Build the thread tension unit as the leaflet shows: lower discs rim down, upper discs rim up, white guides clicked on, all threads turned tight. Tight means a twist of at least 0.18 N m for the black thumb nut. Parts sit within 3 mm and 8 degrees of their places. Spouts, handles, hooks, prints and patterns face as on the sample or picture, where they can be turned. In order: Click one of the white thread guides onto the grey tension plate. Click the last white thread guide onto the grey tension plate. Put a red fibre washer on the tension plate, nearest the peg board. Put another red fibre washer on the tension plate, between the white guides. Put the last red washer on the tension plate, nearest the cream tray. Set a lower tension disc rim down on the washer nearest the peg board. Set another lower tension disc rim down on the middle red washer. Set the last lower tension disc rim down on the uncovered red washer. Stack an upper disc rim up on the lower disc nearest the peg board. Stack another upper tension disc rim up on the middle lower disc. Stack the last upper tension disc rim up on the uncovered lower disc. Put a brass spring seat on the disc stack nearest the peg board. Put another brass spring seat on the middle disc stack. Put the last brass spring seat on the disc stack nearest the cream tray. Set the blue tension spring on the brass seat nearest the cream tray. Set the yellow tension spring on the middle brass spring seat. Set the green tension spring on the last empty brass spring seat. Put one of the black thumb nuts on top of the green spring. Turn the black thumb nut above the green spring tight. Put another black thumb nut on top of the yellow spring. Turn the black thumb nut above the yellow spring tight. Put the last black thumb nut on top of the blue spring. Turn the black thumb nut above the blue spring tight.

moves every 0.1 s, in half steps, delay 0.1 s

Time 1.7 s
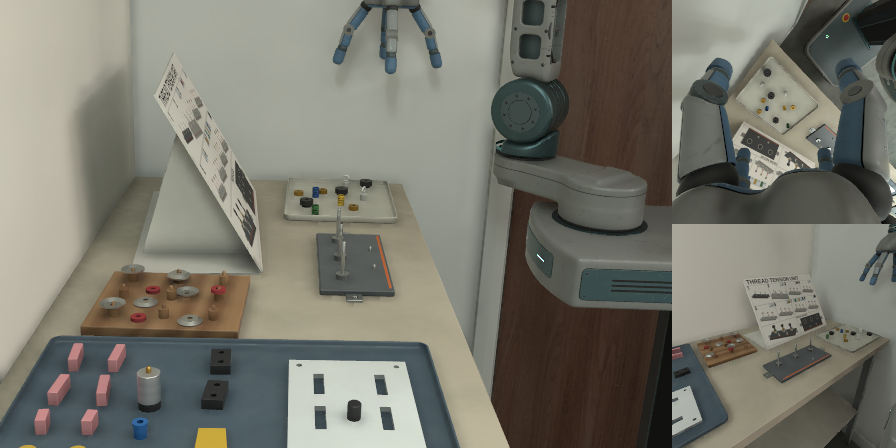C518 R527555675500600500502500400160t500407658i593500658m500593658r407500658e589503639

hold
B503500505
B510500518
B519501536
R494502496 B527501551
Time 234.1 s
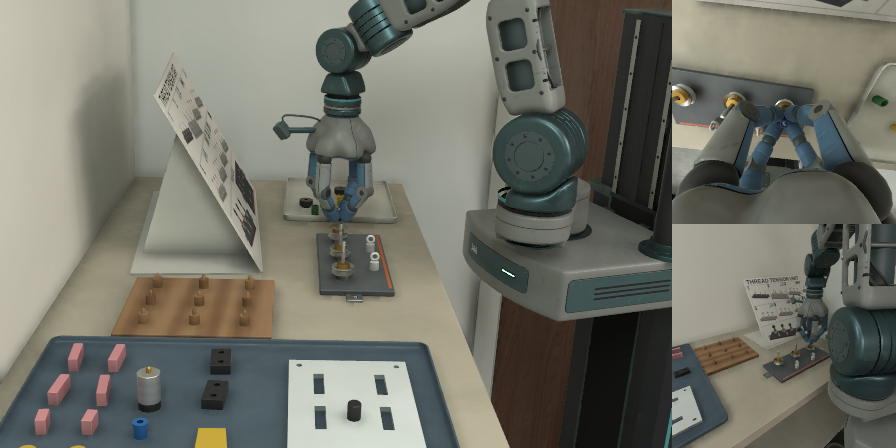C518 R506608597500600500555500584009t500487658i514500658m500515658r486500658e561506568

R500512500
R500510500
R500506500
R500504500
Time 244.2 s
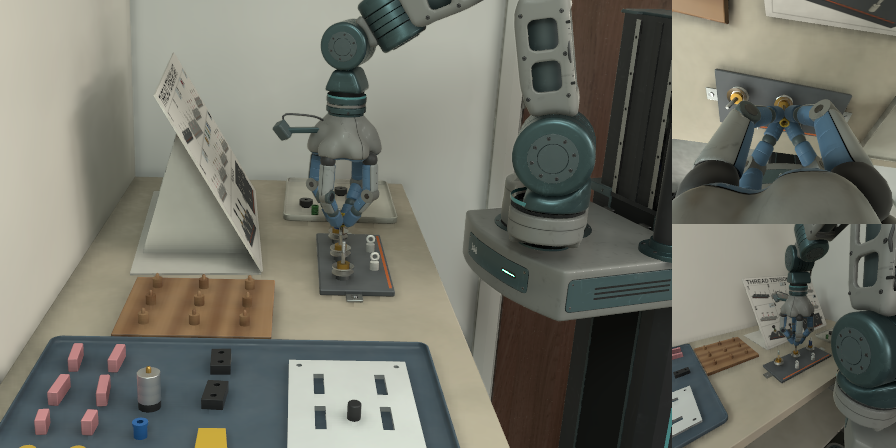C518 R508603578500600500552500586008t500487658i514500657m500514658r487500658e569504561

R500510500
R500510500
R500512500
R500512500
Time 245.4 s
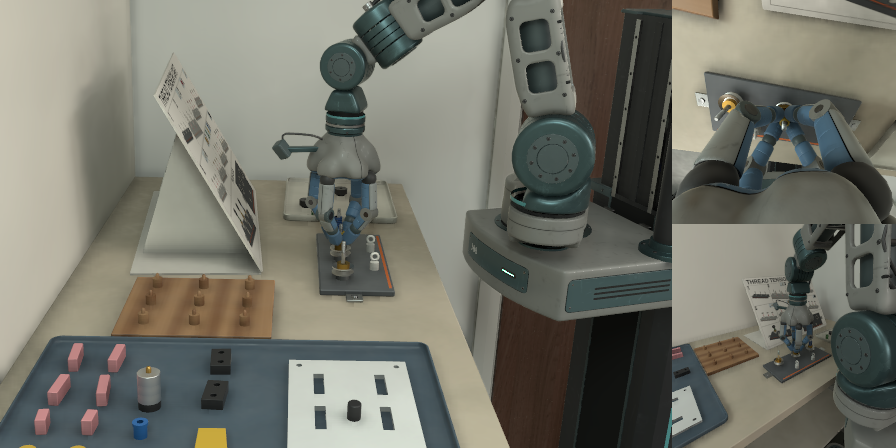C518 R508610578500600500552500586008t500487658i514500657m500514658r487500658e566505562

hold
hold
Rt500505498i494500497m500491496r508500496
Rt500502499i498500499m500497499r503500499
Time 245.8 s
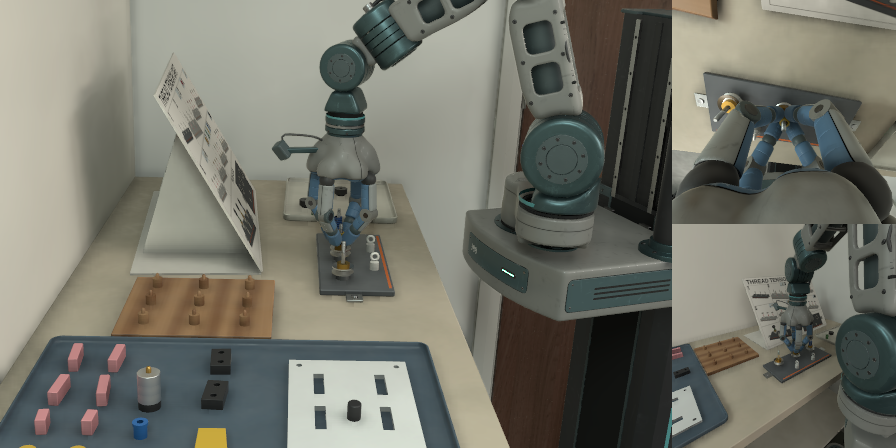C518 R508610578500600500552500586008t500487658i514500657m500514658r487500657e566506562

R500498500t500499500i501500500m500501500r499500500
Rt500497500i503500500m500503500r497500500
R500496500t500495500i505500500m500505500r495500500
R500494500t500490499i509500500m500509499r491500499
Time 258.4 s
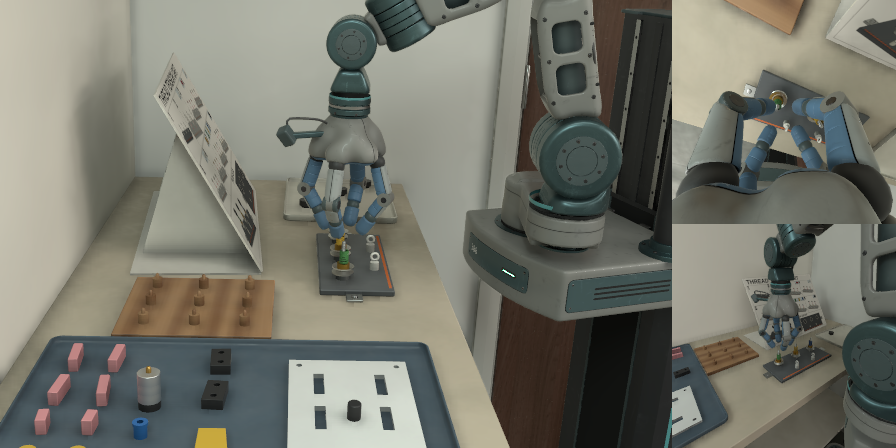C518 R508599562500600500531500595037t500472657i528500657m500528657r472500657e574505557

R488492564500482500500
R484498581500472500500
R481504595500462500500
R479508605500456500500
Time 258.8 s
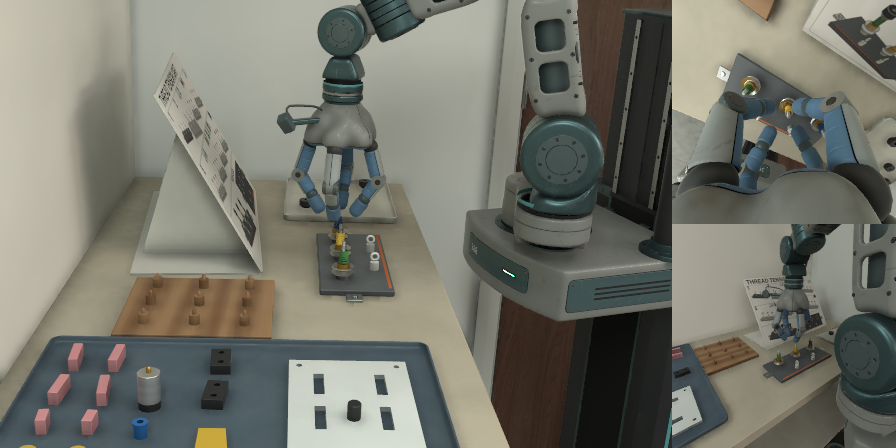C518 R506598574500600500518500598037t500472657i528500657m500528657r472500657e571504560

R479508607500454500500
R479506607502454501500
R481508608502454501500
R481508608502454501500e453518549
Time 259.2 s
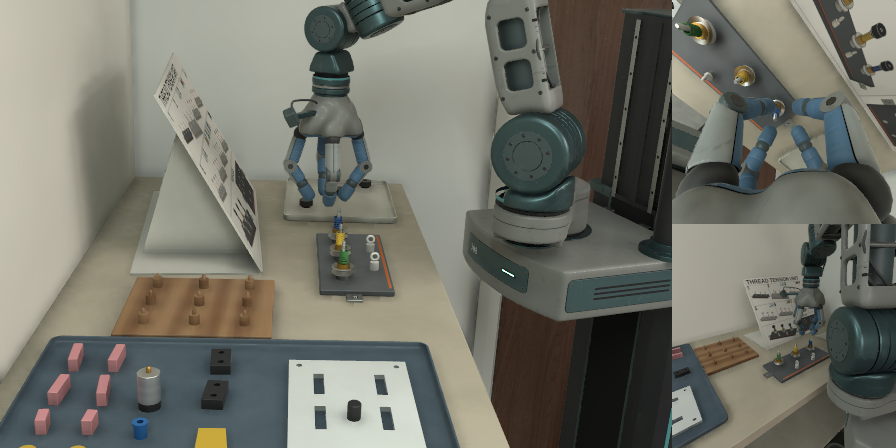C518 R501599600500600499481501598037t500472657i528500657m500528657r472500657e560506567

R479508607500454500500
R481508608500454500500
R479508607502454501500
R479508607502454501500
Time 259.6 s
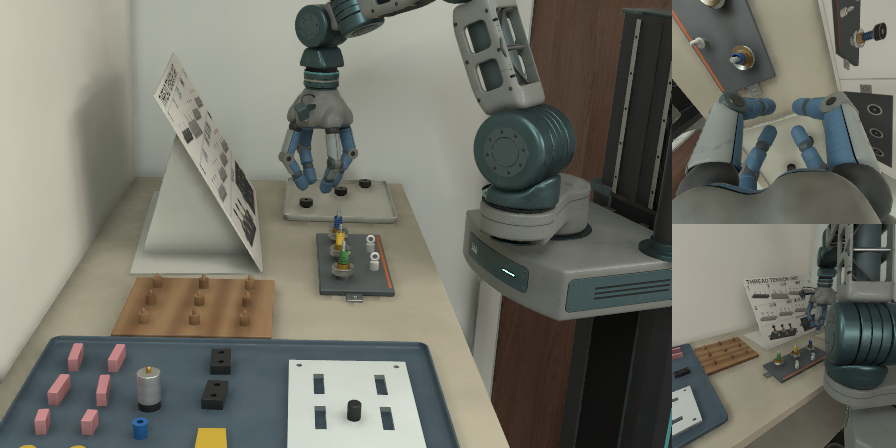C518 R497601623500600499450501586037t500472657i528500657m500528657r472500657e549509579

R480508603502458501500
R482512593502468501500
R485514577502480501500
R490516552502490501500
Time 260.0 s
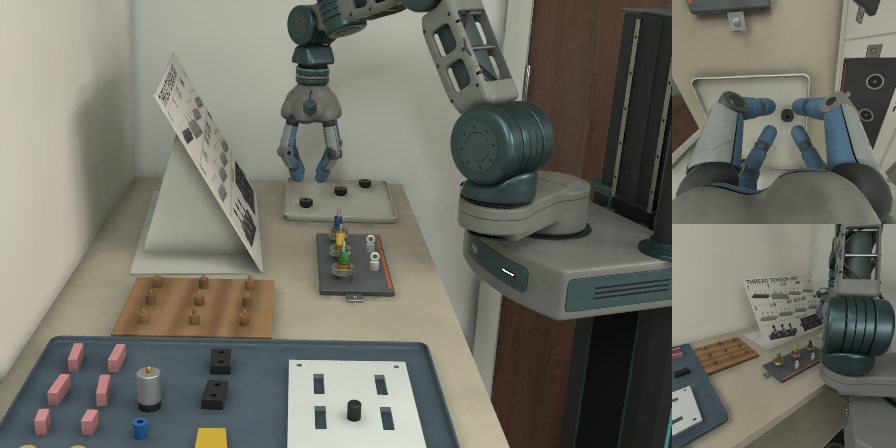C518 R493603644500600499428501570037t500472657i528500657m500528657r472500657e539514593

R494516528
R498510512
hold
hold
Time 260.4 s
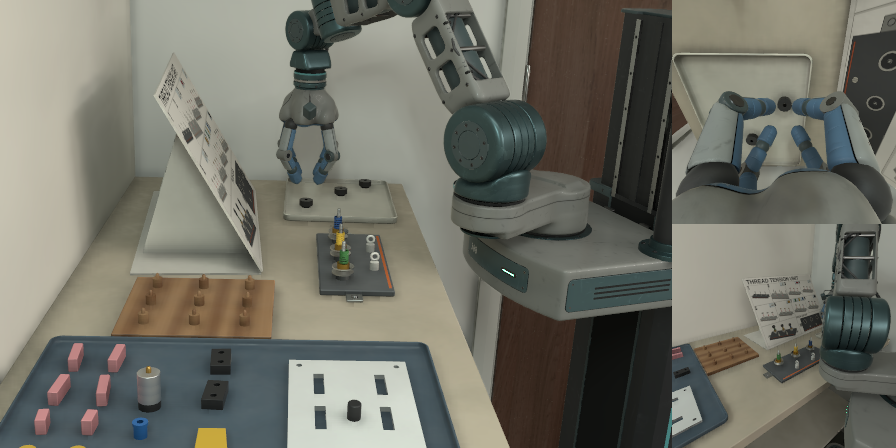C518 R492606650500600500426500567037t500472657i528500657m500528657r472500657e536517598

hold
hold
hold
R500514500
R498528499
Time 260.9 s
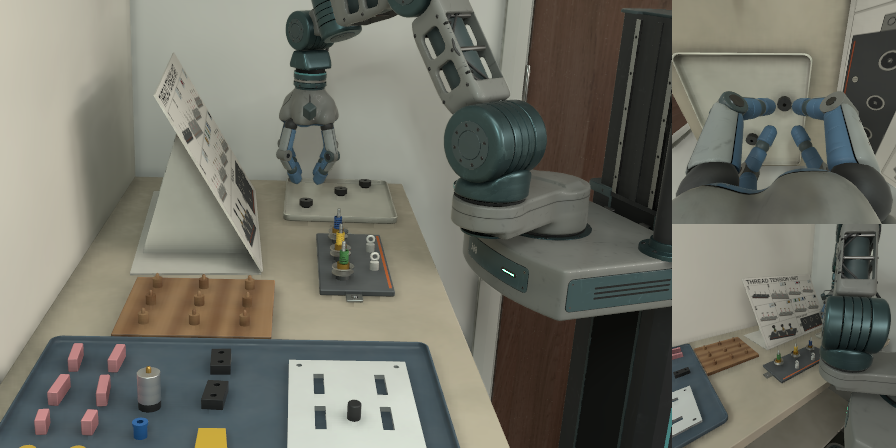C518 R491606650500600500426500568037t500472657i528500657m500528657r472500657e536517598

R498540499
R500546500
R500538500e495518507
R500526500
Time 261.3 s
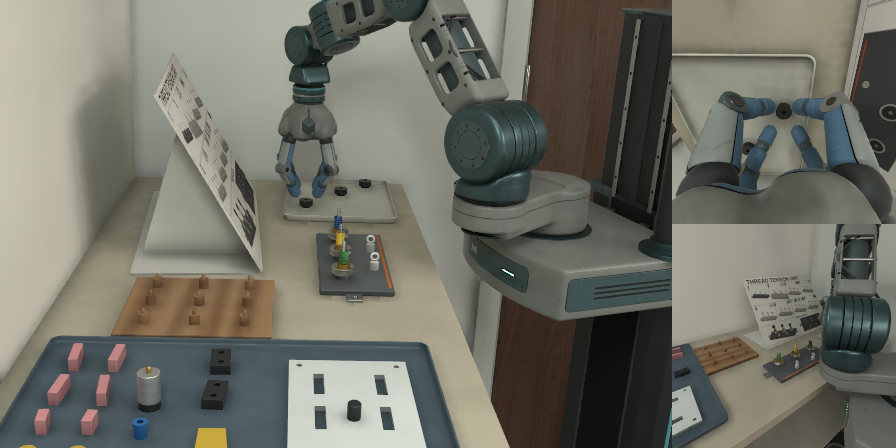C518 R491614650500600500426500568037t500472657i528500657m500528657r472500657e534519600

R501516498
R500512500
R500506500
hold
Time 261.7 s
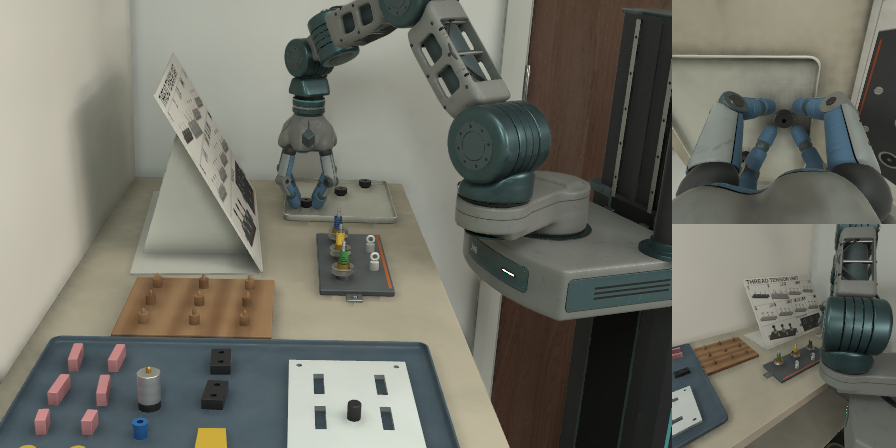C518 R491618649500600500426500568037t500472657i528500657m500528657r472500657e534521601

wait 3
Rt500505500i495500500m500496500r505500500
hold
Rt500505500m500496500
Rt500505500i495500500m500496500r505500500
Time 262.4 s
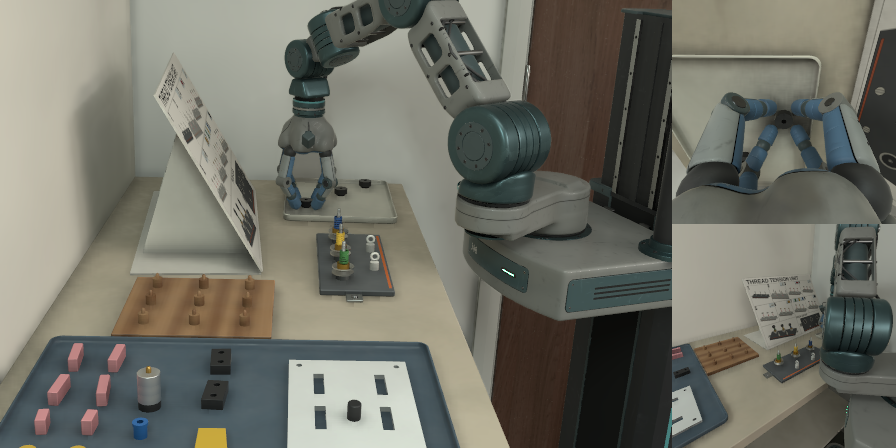C518 R491619649500600500426500568032t500475658i525500657m500526657r475500657e534521601

Rt500505500i495500500m500496500r505500500
Rt500505500i495500500m500496500
Rt500505500i495500500m500495500r505500500
Rt500502499i497500499m500498499r503500499
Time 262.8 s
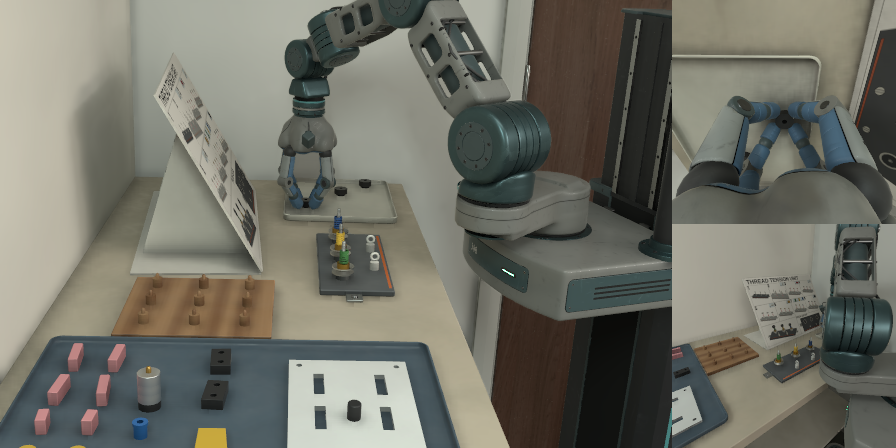C518 R491618649500600500426500568023t500480658i521500658m500522657r479500658e534521601

Rt500505497i491500496m500492496r509500496
Rt500509495i486500492m500487493r514500492
Rt500510495i484500492m500485493r516500492
Ri485500492m500486493r515500492
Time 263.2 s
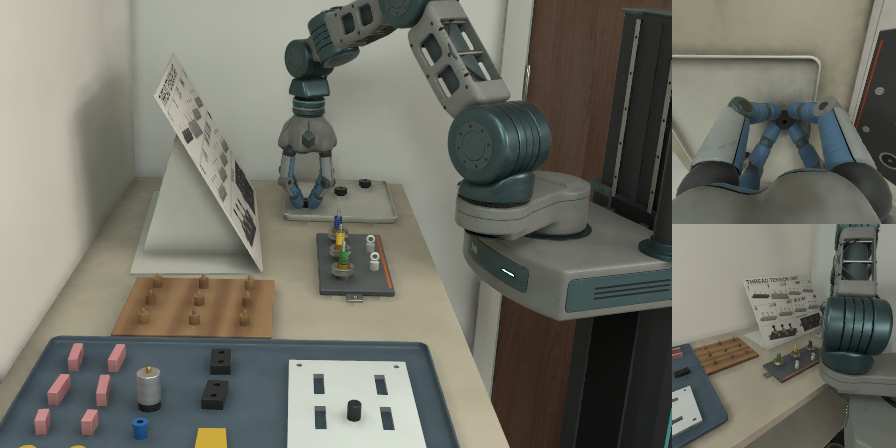C518 R491618649500600500426500568020t500481657i519500658m500521657r481500657e534521601

hold
hold
hold
Re491484507
Re487474512
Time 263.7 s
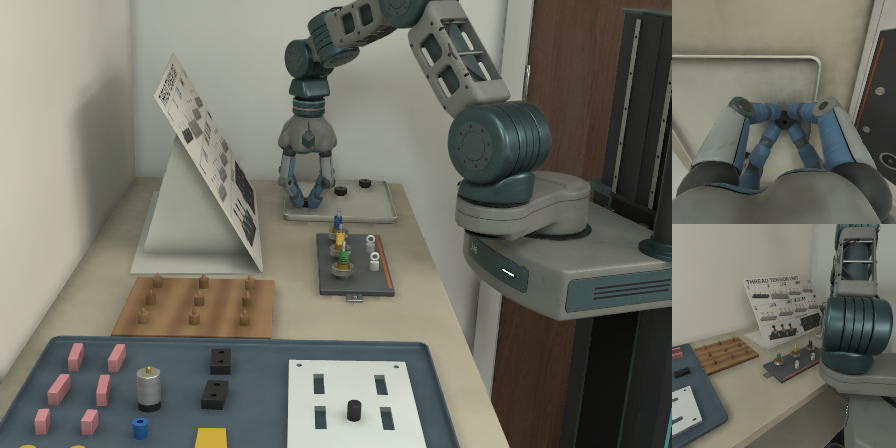C518 R491619649500600500426500568019t500482657i519500657m500520657r481500657e534521601

hold
hold
Re491466520
Re487452525
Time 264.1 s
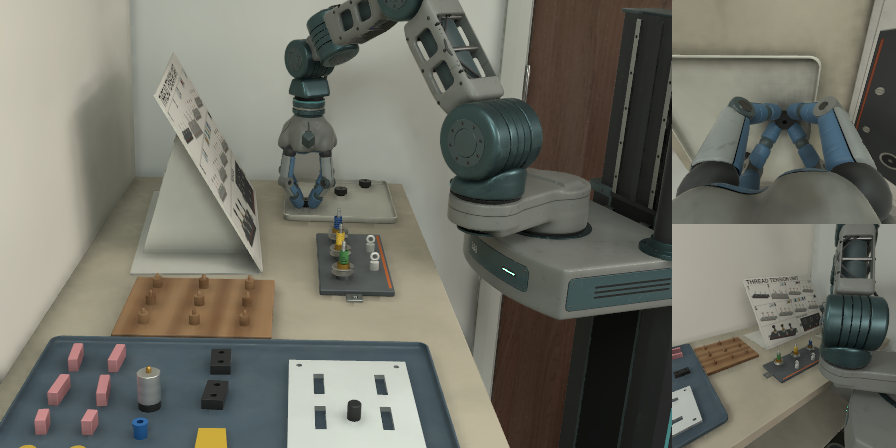C518 R491618649500600500426500568019t500482657i519500657m500520657r481500657e533519602

Re494468523
Re498482518
Re500484519
Re503484520
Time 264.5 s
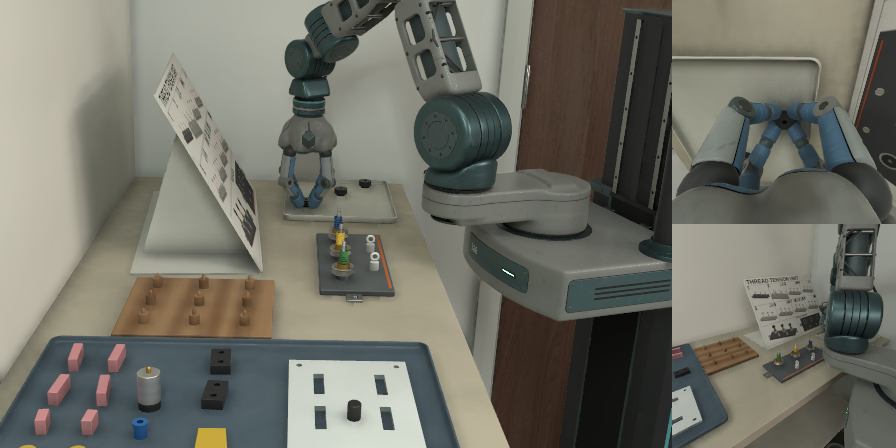C518 R491618649500600500426500568019t500482657i519500657m500520657r481500657e531511606

Re505486521
Re505488521
Re507490522
Re508490524
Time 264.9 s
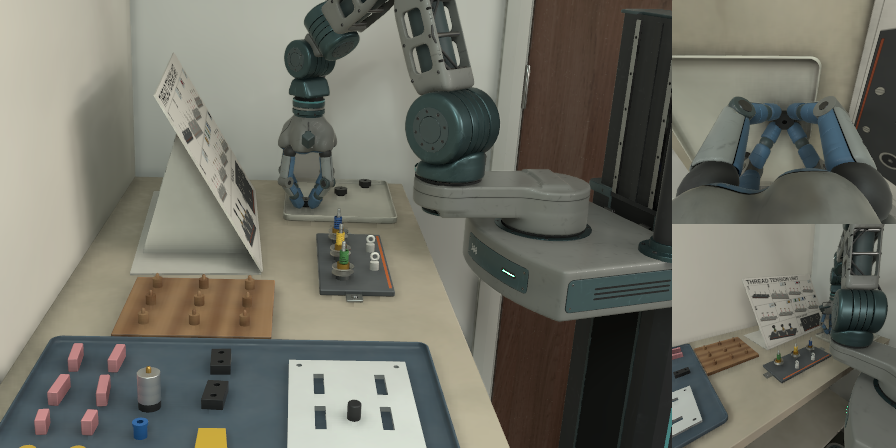C518 R491619649500600500426500568019t500482657i519500657m500520657r481500657e532508610

Re510492525
Re512492526
Re512494526
Re514496526
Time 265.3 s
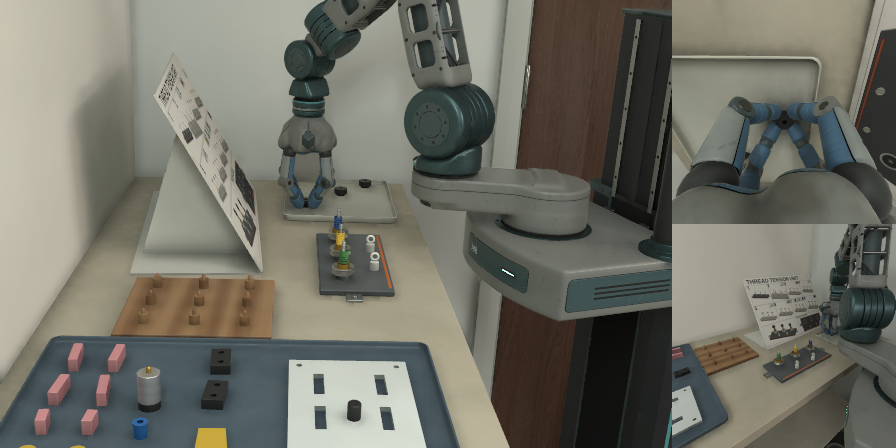C518 R491619649500600500426500568019t500482657i519500657m500520657r481500657e534506615

Re514498526
Re516498527
Re515498529
Re515498531
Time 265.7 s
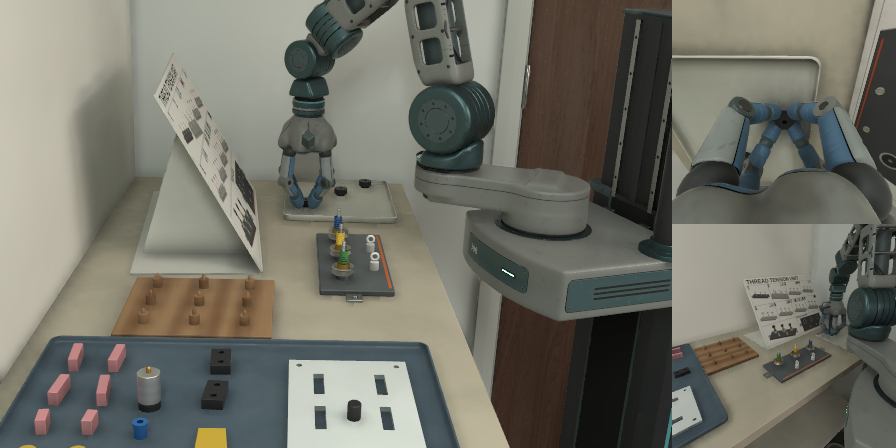C518 R491618649500600500426500568019t500482657i519500657m500520657r481500657e537505621

Re515500531
R500500500e515500529
Re515502529
Re515502531
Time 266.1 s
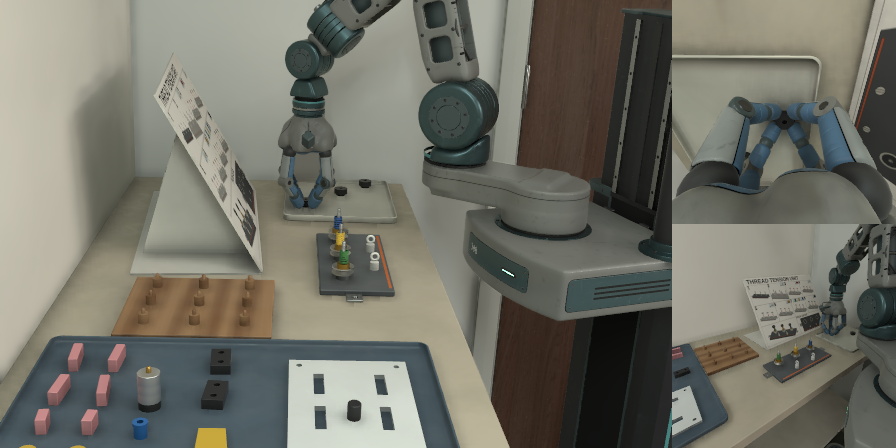C518 R491619650500600500426500568019t500482657i519500657m500520657r481500657e540505627

Re515502529
R500496500
R500490500e513500511
R499480497
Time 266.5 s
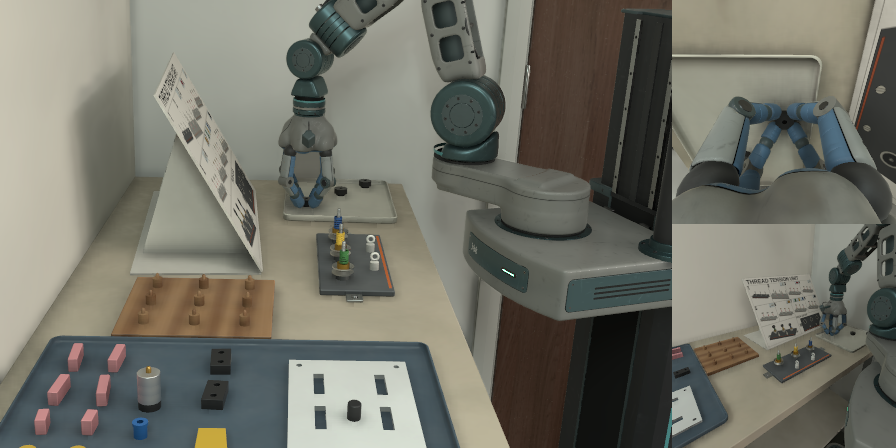C518 R491618650500600500426500568019t500482657i519500657m500520657r481500657e543506632

R501468496
R502460488497496501500
R504460478498488499500
R507464469500476500500
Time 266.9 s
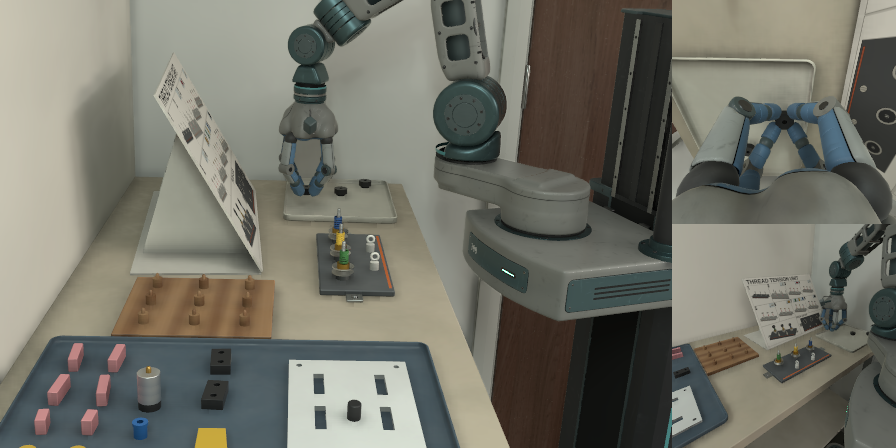C518 R492611648500600499425500566019t500482657i519500657m500520657r481500657e548504631

R507468456500458500500
R511474446500440500500
R512480443500424500500
R514486437500414500500e526498499
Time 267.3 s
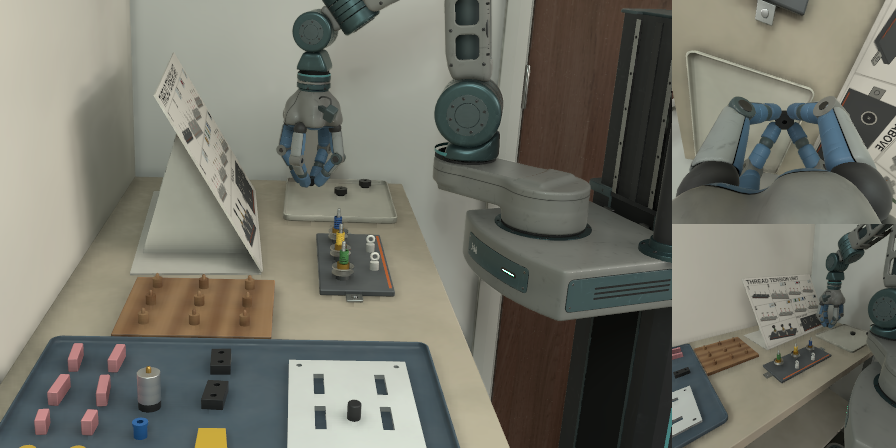C518 R494605638499600500407499536019t500482657i519500657m500520657r481500657e554503628

R513490434500410500500e521500501
R513492434500408500500
R513492434500408500500
R513492434500408500500
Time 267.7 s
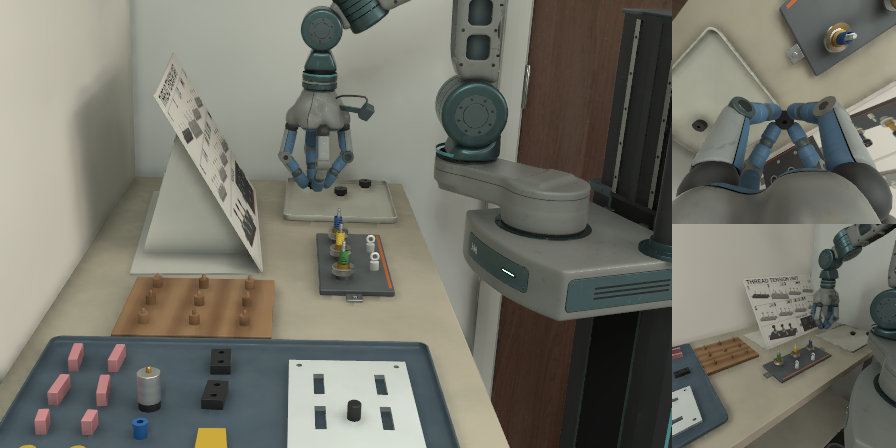C518 R496602624499600500405499469019t500482657i519500657m500520657r481500657e560503627

R513492434500408500500
R511492434501408498500
R513492434501408498500
R513492434498408499500
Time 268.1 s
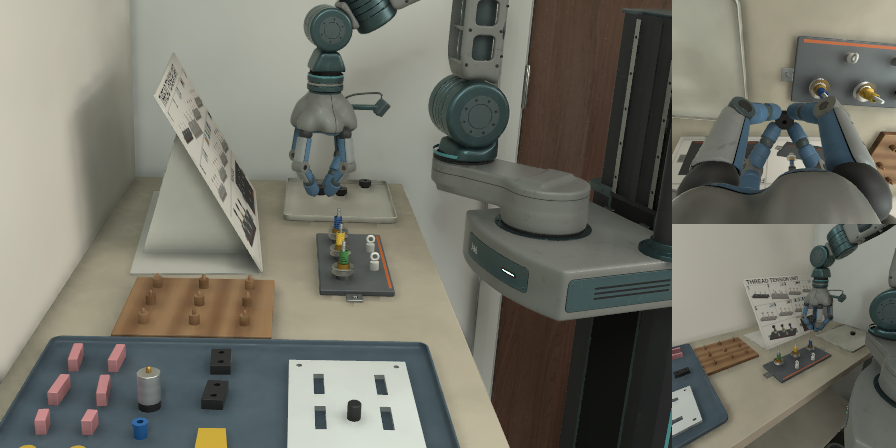C518 R499601610500600500446500416019t500482657i519500657m500520657r481500657e562503626

R513492434498408499500
R511492434500408500500
R511492434500408500500
R513492434500408500500
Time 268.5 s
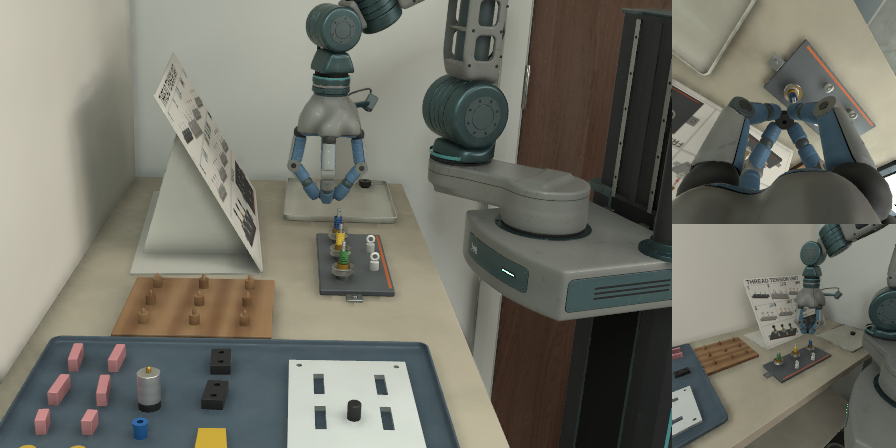C518 R502599596500600500511500401019t500482657i519500657m500520657r481500657e561503625

R513492434500410500500
R513494434498410499500
R513492434498408499500
R513492434500408500500
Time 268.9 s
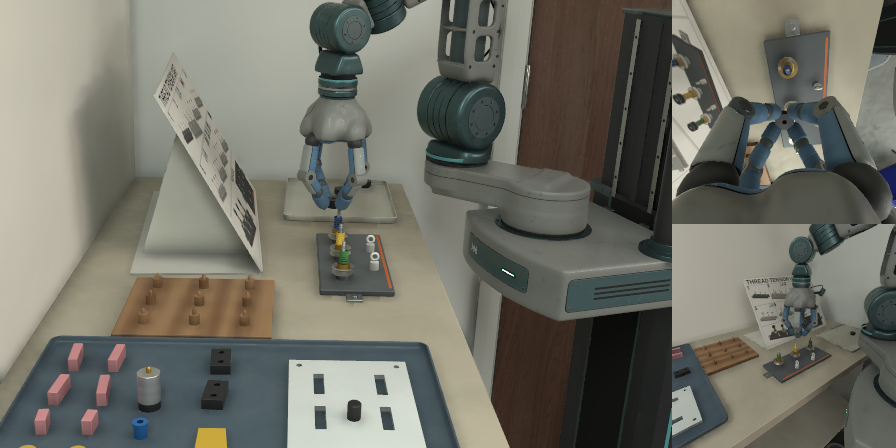C518 R504597582500600500571500430019t500482657i519500657m500520657r481500657e558503622

R513494433500408500500
R514496431499414502500
R513500433497430501500
R511504438498450499500
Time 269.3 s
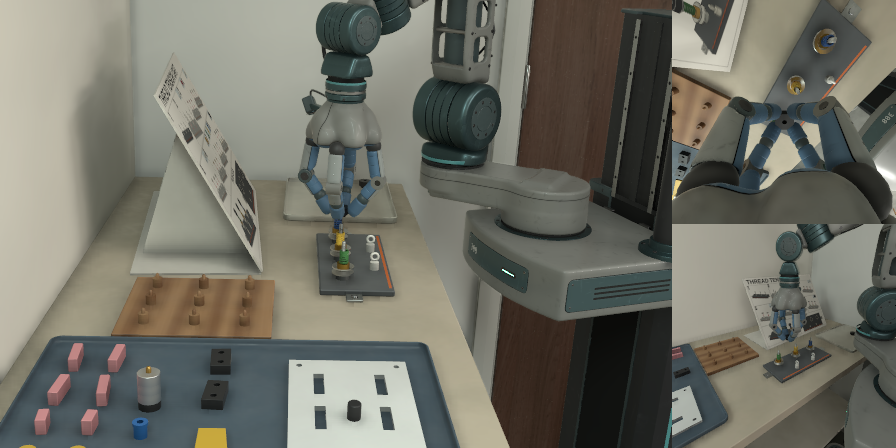C518 R507596567499600500599501487019t500482657i519500657m500520657r481500657e554503617

R508512454500474500500
R506518470500490500500
R503520484
R500516494
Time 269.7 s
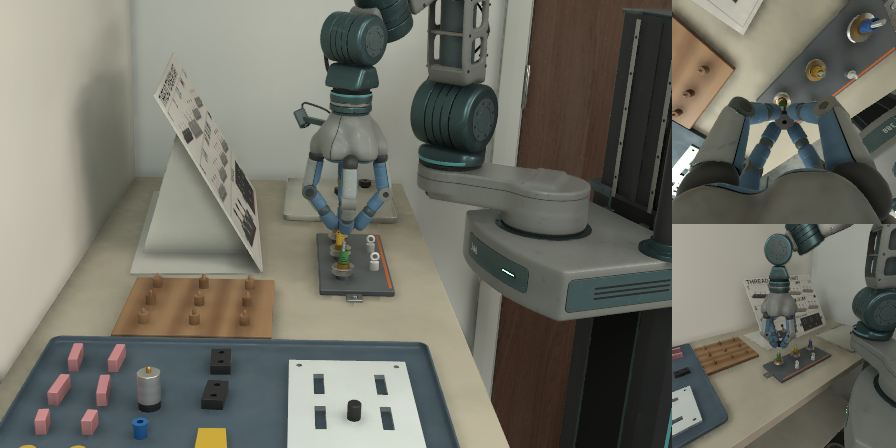C518 R509599558500600500600500505019t500482657i519500657m500520657r481500657e550503610

R500508500
hold
hold
R500500500500498500500
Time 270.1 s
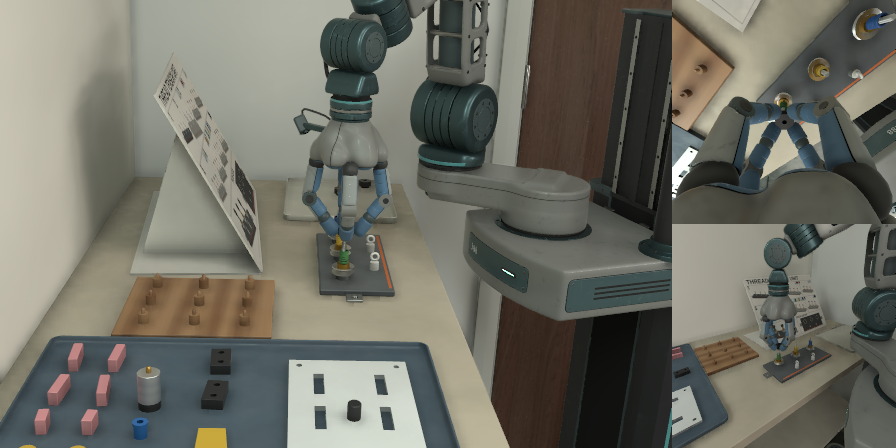C518 R509601558500600499600500505019t500482657i519500657m500520657r481500657e549503609

hold
hold
hold
R497504501
R497506501
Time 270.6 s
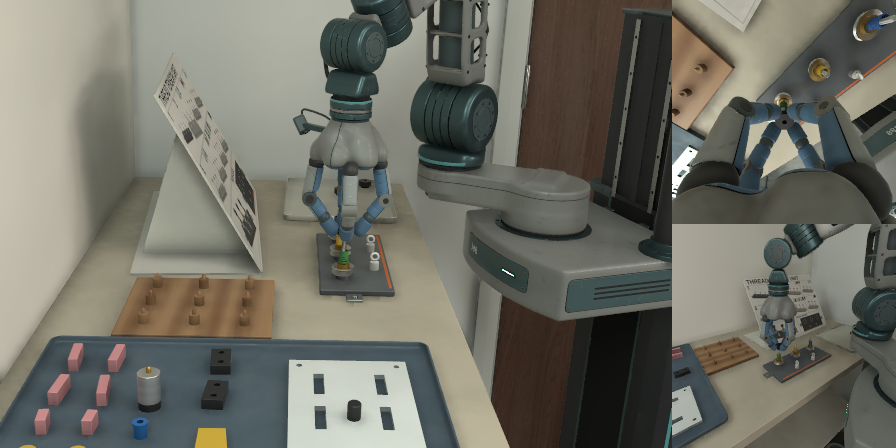C518 R509601558500600499600500506019t500482657i519500657m500520657r481500657e549503609

R497508501
R500506500
R500506500
R500508500
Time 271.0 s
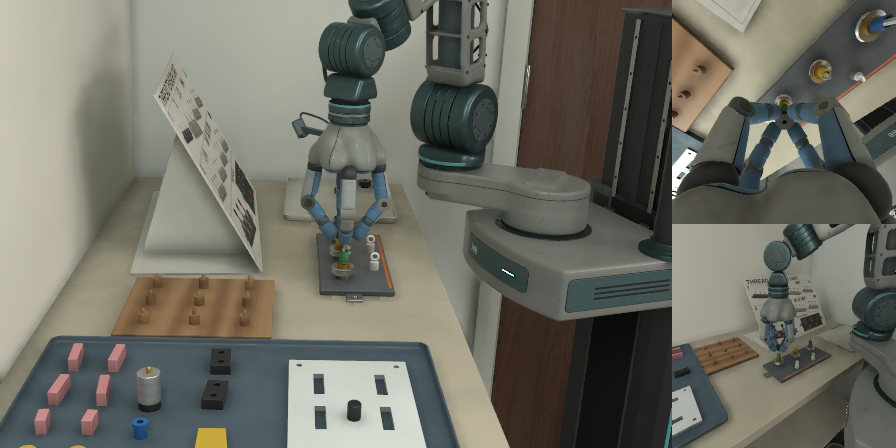C518 R509602558500600499600500506019t500482657i519500657m500520657r481500657e548503608

R500508500
R500500500
hold
hold
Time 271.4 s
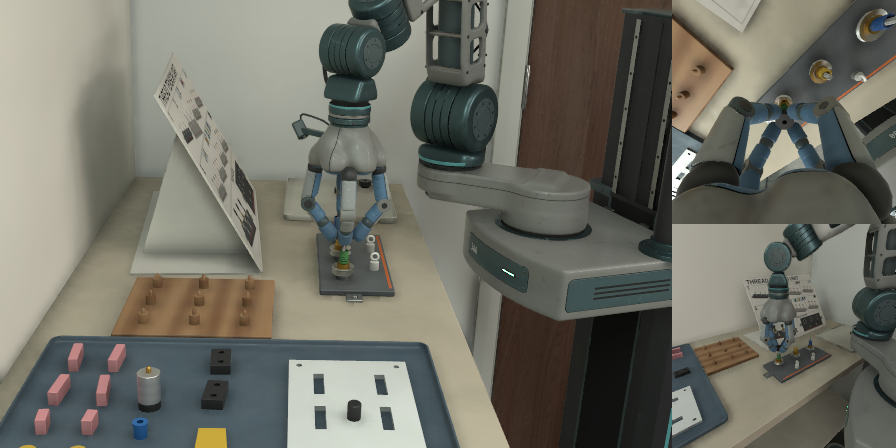C518 R509603558500600499600500506019t500482657i519500657m500520657r481500657e548503608

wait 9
R500500500502500501500
R500498500
R498496499
hold
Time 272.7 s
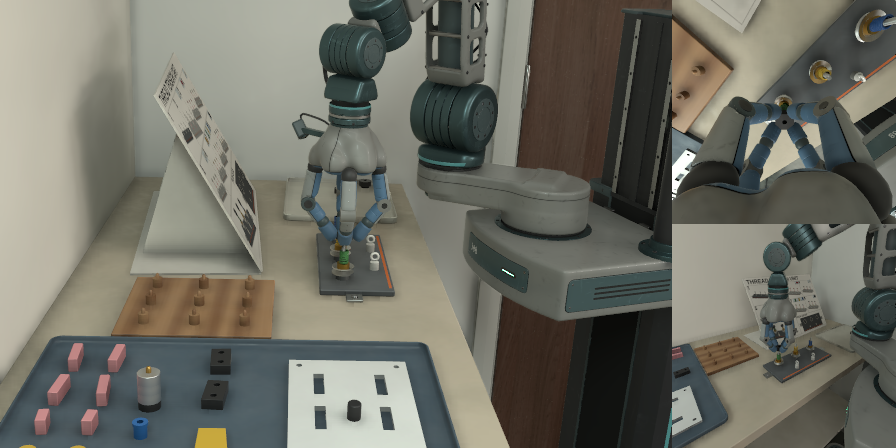C518 R509603558500600500600500506019t500482657i519500657m500520657r481500657e548503608

R500502500
R500506500
R500506500
R500506500
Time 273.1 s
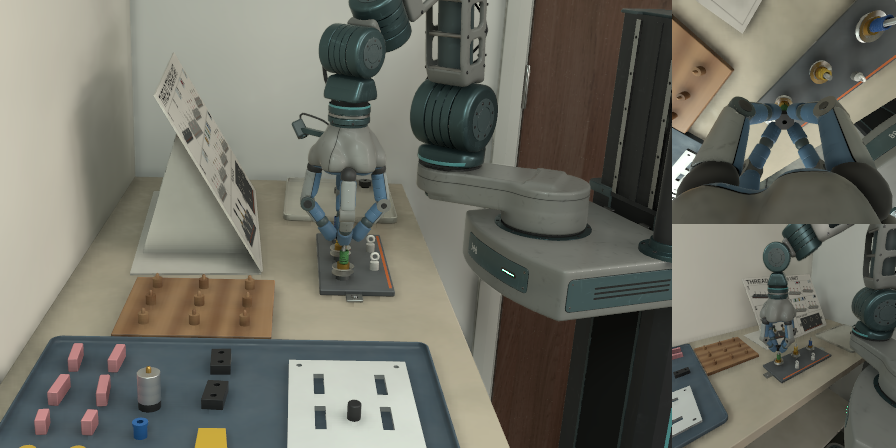C518 R509603558500600500600500506019t500482657i519500657m500520657r481500657e548503608

R500510500
R500500500
hold
hold
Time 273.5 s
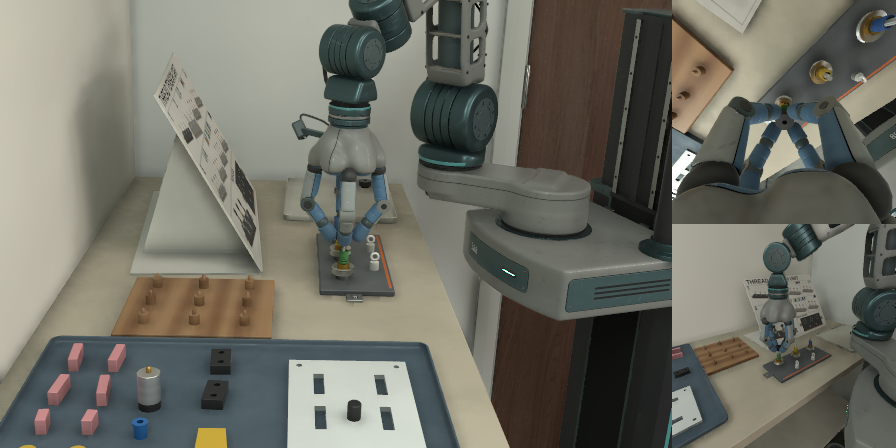C518 R509603558500600500600500506019t500482657i519500657m500520657r481500657e548503608

Rt500508497
hold
hold
hold
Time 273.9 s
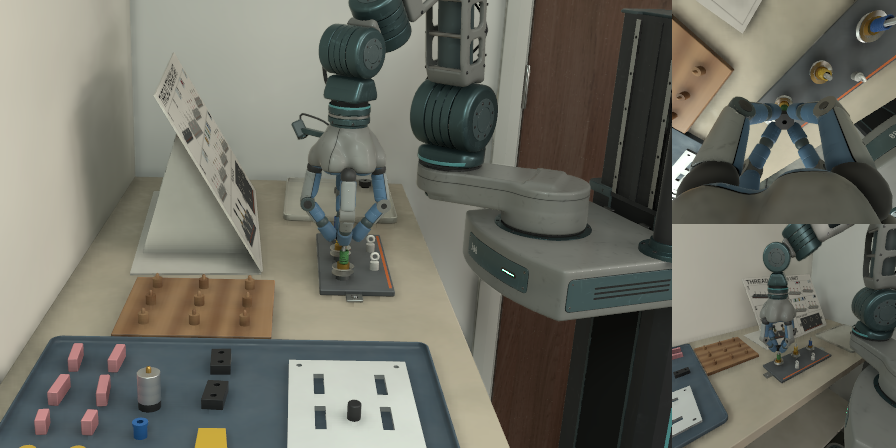C518 R508603558500600500600500506019t500482657i519500657m500520656r481500657e548503608

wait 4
R500500500500502500500
R500498500
R501498498
R501498498
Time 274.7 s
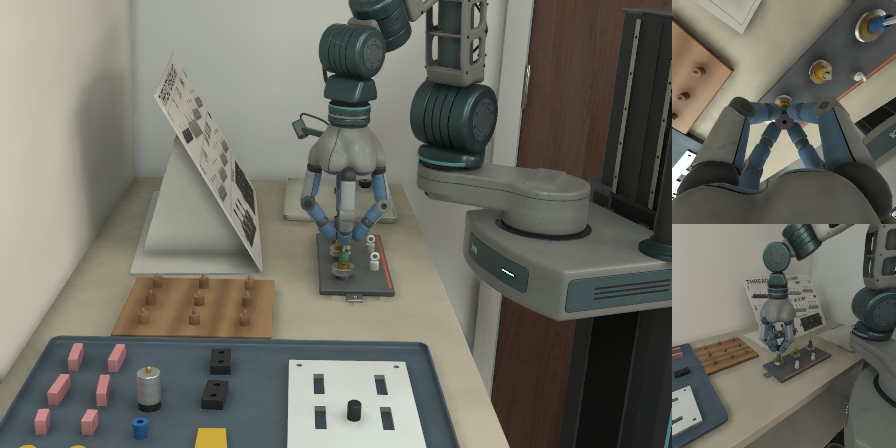C518 R509603558500600500600500505019t500482657i519500657m500520657r481500657e548503608

hold
R500502500
R500506500
R500508500
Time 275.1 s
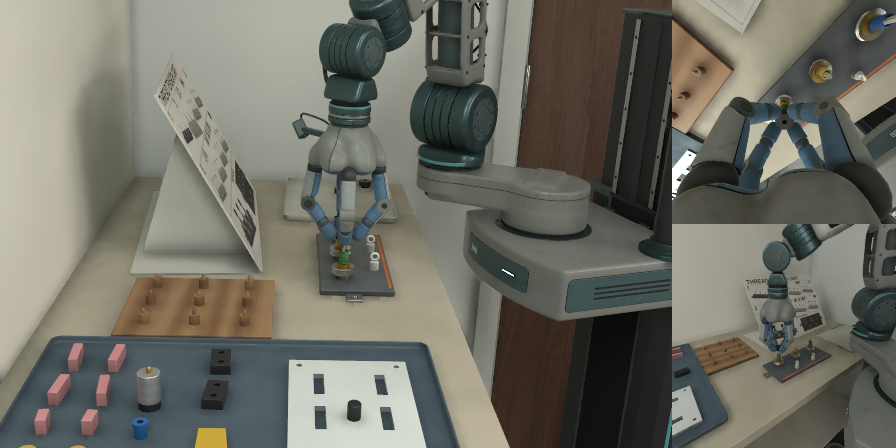C518 R509603558500600500600500505019t500482657i519500657m500520657r481500657e548503608

R500508500
R500506500
R500506500
R500506500
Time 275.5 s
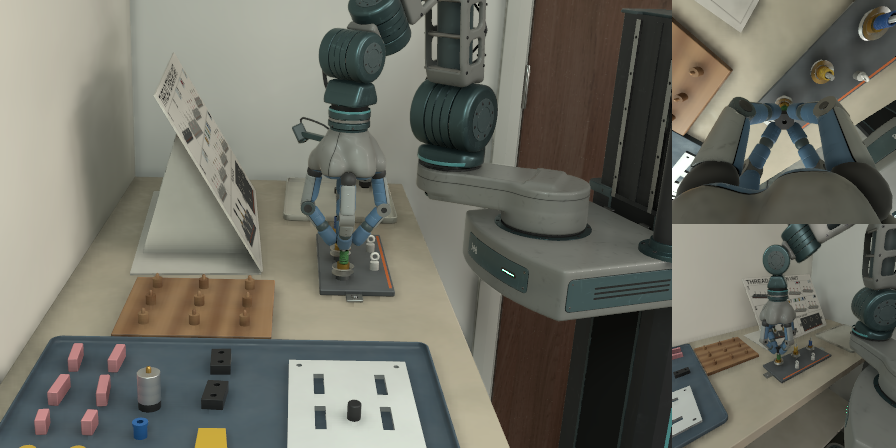C518 R509604558500600500600500505019t500482657i519500657m500520657r481500657e547503607

R500506500
R500506500
R502506501
hold
R500500500
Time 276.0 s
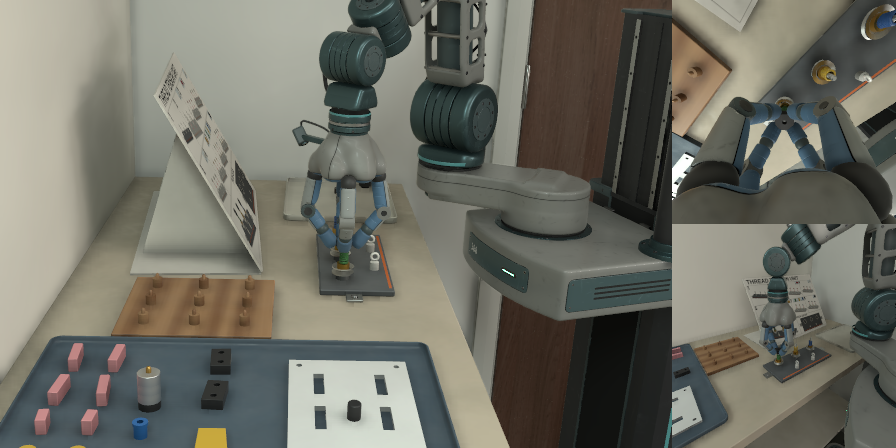C518 R509605558499600500600501505019t500482657i519500657m500520657r481500657e547503607

hold
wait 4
R502500501500522500500t500510494i483500491m500485492r517500491
R501500503500548500500m500484492
R499502502500574500500
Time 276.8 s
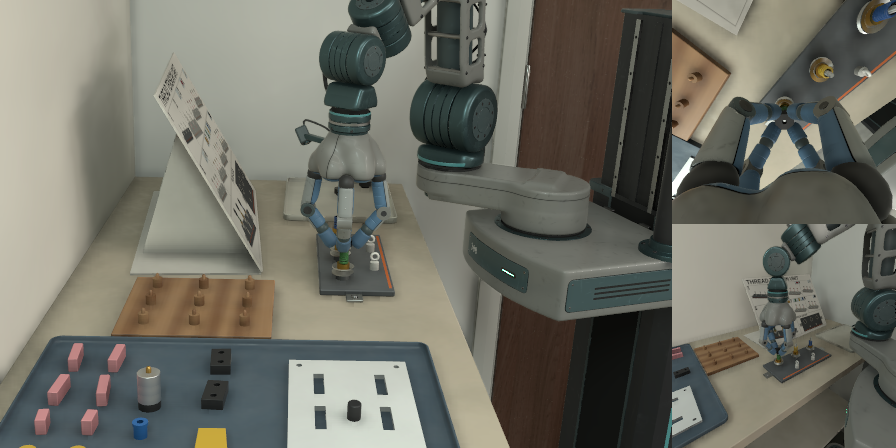C518 R509605558500600500600500494019t500482657i519500657m500520656r481500657e547503607

R500500500500592500500
R500500500500602500500
R500500500500604500500
R500500500500606500500
